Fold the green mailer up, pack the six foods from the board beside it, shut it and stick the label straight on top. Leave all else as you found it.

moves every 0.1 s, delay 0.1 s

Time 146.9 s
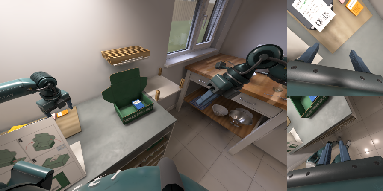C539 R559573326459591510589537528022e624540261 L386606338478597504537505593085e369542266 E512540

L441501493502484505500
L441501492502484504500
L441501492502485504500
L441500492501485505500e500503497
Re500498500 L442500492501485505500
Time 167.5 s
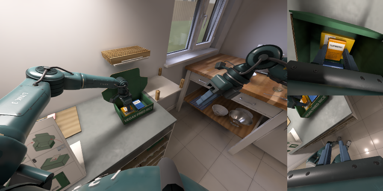C539 R559573326459591510589536528022e624540261 L471633370504600503444500583044e420544320 E512540

hold
L499503500
hold
L499503500499500500510
hold
hold
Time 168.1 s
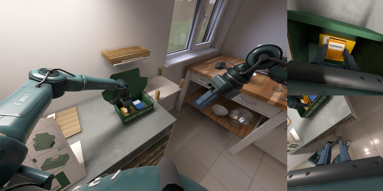C539 R559573326459591510589537528022e624540261 L471635370504600503444500583050e421545321 E512540

hold
L500499499
L500490499
L499477500
L498461496
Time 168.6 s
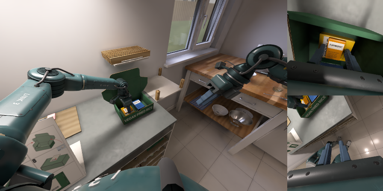C539 R559573326459591510589537528022e624540261 L471632370504600503444500583054e420545320 E512540

L494452489500501500500
L485457476500505500500
L474467465500510502500
L466474465501519504500e461481475
L462476471501528505500
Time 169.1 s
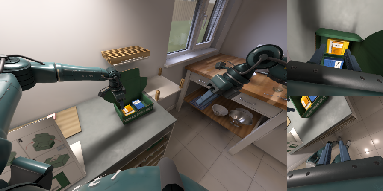C539 R559573326459591510589537528022e624540261 L462611359503600503454498589054e406533314 E512540

L460478476500532506500
L458480478500533507500
L452483482501532507500
L446488485501530506500
L442497492500525505500
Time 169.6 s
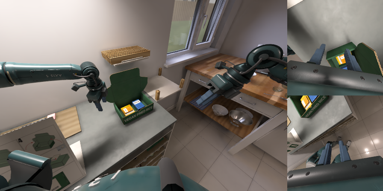C539 R559573326459591510589537528022e624540261 L439600347495600507510494599054e387529298 E512540

L441505498500521505500e475511465
L440509502500517504500
L441510504500515503500
L441512504500514503500
L441512505501514503500
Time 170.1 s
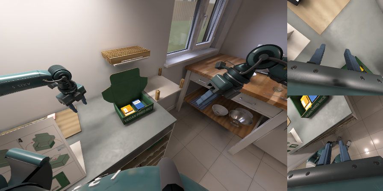C539 R559573326459591510589537528022e624540261 L408603347492599510544495590054e374536279 E512540

L441511505501514504500
L442511504501514504500
L441512504500514503500
L442511505500514503500
L441511505501514503500
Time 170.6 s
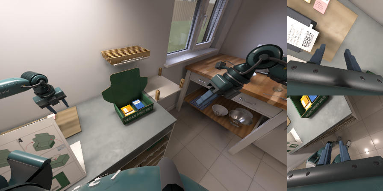C539 R559573326459591510589537528022e624540261 L376609349490599513566497575054e370542269 E512540

L442511504501514503500
L442511504501514503500
L445510505501513503500
L466506504501508502500
L488502502
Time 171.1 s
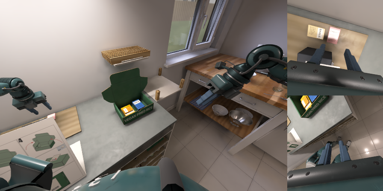C539 R559573326459591510589537528022e625540261 L346615351489598517582499558054e370542271 E512540

L500500501500501501500
hold
L501503501
L499517505
L497533509500499500500
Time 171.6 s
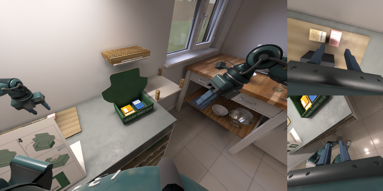C539 R559573326459591510589537528022e624540261 L345616352489598517583500556054e371542272 E512540

L496541511
L496540509
L496532506
L497524504
L498513503
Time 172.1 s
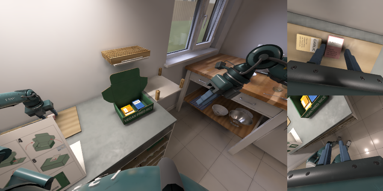C539 R559573326459591510589537528022e624540261 L343635356488598517582500557054e377546285 E512540

hold
L500500500
hold
L500500499500500500486
hold
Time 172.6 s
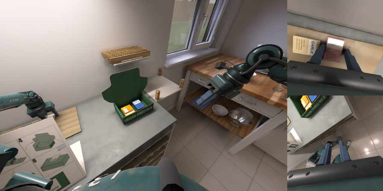C539 R559573326459591510589537528022e624540261 L343638357488598517582500557054e379548288 E512540

L500500500
hold
hold
hold
L500488500500500500497
L500473500
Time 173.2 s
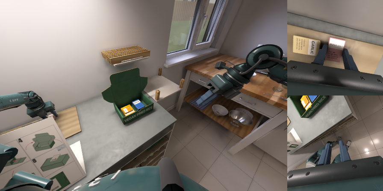C539 R559573326459591510589537528022e624540261 L343638357488598517582500557042e378548288 E512540

L500457500
L504449499
L519454497
L536465495
L549479494
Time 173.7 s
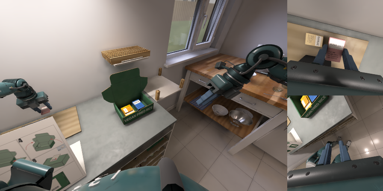C539 R559573326459591510589537528022e624540261 L346616356488598517582500557042e373541277 E512540

L556489494
L559494493
L560495492
L559496492
L560496493
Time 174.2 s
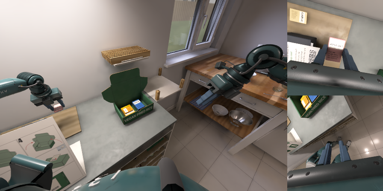C539 R559573326459591510589537528022e624540261 L375609353488598517582500557042e370542270 E512540

L559495493
L559495492
L559495492
L558495493e512489525
L558494494500501500500e515487530
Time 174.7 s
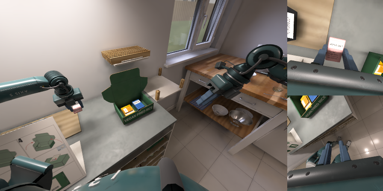C539 R559573326459591510589537528022e624540261 L406607349488598517582500557042e372540277 E512540

L558494495e519486533
L558498499
L557500507
L554505517
L551509526
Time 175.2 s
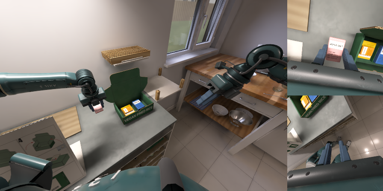C539 R559573326459591510589537528022e624540261 L437605348487598517583501556042e384534296 E512540

L548512532
L545513536500501499500
L542517536e547506529
L537523533
L525536523
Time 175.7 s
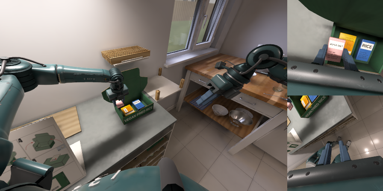C539 R559573326460591510589536528022e624540261 L463612364488598517583501556042e409535316 E512540

L511545512
L502540505
L499528502
L499515500
L499505500
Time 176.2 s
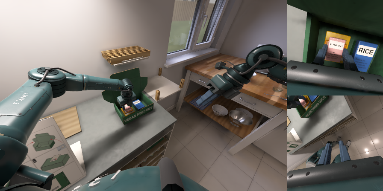C539 R559573326459591510589536528022e625540261 L470630370488598517583500556042e421545321 E512540

hold
hold
hold
L500500500500500500540
L500500500500500500540
L500500500500500500539
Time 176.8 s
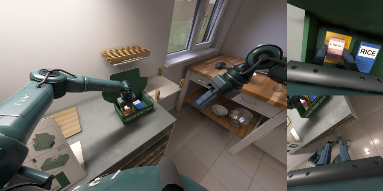C539 R559573326459591510589537528022e624540261 L470632370488598517583500556048e421546321 E512540

hold
hold
hold
hold
hold
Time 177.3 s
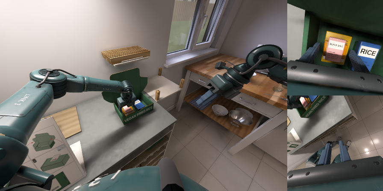C539 R559573326459591510589537528022e624540261 L470632370488598517583500556083e421546321 E512540

L500498500
L500490500
L499479500
L497465498
L493456494
L481461483
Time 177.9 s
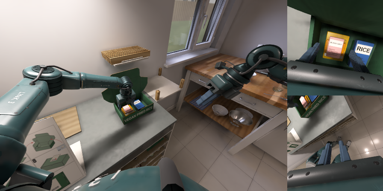C539 R559573326459591510589537528022e624540261 L470623370488598517583500556083e418541320 E512540

L468472473500499501500e461480480
L460481466500498501500
L458486465500498501500
L456489466500498501500
L454491468500498501500
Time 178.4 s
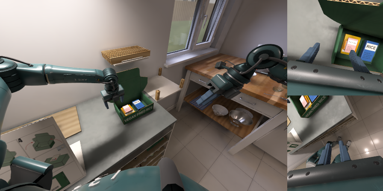C539 R559573326459591510589537528022e624540261 L453608357487598518582500557083e398532309 E512540

L450494473
L447497480500498501500
L445501488
L444505494501498501500
L444506496
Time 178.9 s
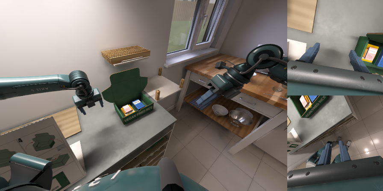C539 R559573326459591510589537528022e624540261 L426604344486597519580500559083e377536286 E512540

L444506497
L444506498500498501500
L444506498
L443506498501498501500
L443505498
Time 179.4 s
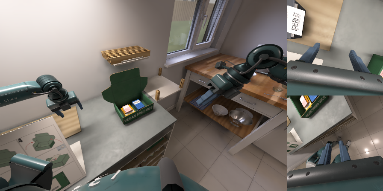C539 R559573326459591510589537528022e624540261 L396608343485597519579500562083e369543267 E512540

L444505498
Re501500500 L444506498501498501500e498508484
L444506498e499507488
L445505498e500505493
L444505497500499501500
